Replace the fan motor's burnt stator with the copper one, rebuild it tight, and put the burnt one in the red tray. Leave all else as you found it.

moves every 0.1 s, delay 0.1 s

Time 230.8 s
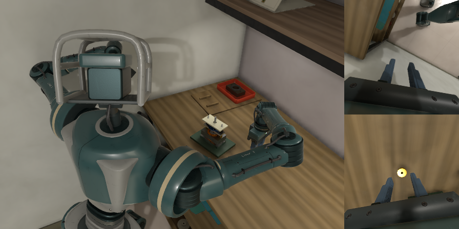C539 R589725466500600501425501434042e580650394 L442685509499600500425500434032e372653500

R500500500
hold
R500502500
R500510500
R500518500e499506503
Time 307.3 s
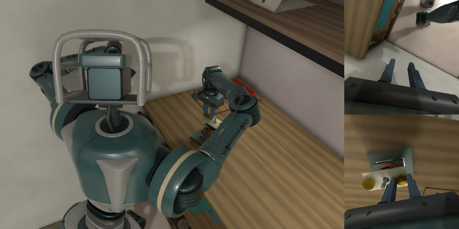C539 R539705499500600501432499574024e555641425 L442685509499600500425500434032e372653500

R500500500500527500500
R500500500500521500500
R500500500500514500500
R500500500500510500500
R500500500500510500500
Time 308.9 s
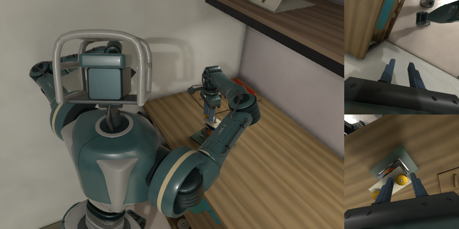C539 R539705499500600501471499596042e555640425 L442685509499600500425500434032e372653500

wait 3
R500492500
R500481500
R501469498
R501462495
R504465486
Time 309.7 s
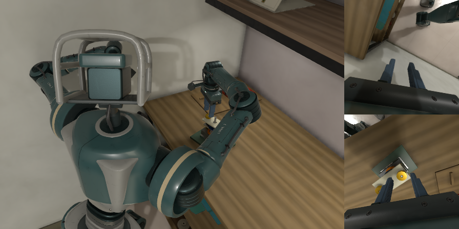C539 R539698499500600501471499596042e554636425 L442685509499600500425500434032e372653500

R508472476500500500538
R513482465
R515490456
R516494452
R516494452
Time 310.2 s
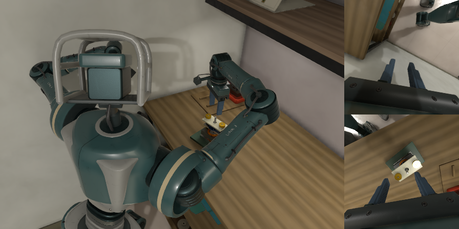C539 R544685486500600502471498596061e564627410 L442685509499600500425500434032e372653500

R515495454
R514496459
R511497469
R507498479
R503499489
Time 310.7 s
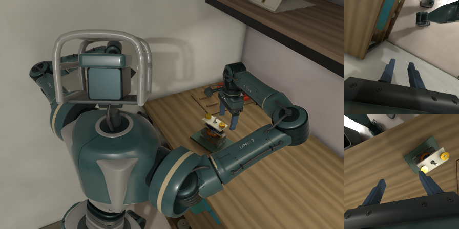C539 R552682461500600502471498596080e575625389 L442685508499600500425500434032e371653500

R501500497
hold
hold
hold
hold
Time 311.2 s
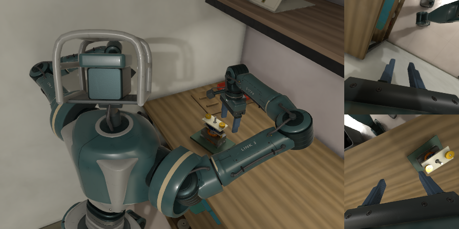C539 R553681459500600501471499596080e576625386 L442685509499600500425500434032e372653500

hold
hold
hold
hold
hold
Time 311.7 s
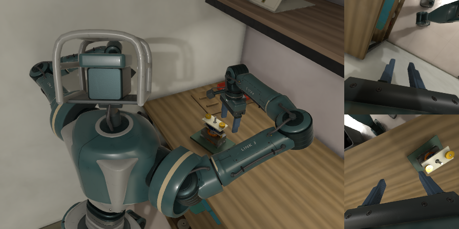C539 R553682459500600501471499596080e576625386 L442685509499600500425500434032e372653500

hold
hold
hold
hold
hold
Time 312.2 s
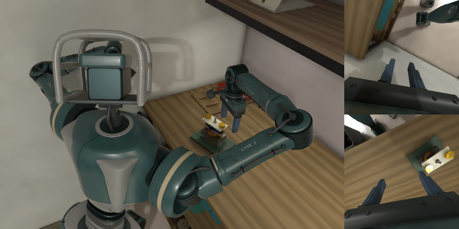C539 R553682459500600501471499596080e576625386 L442685509499600500425500434032e372653500

done
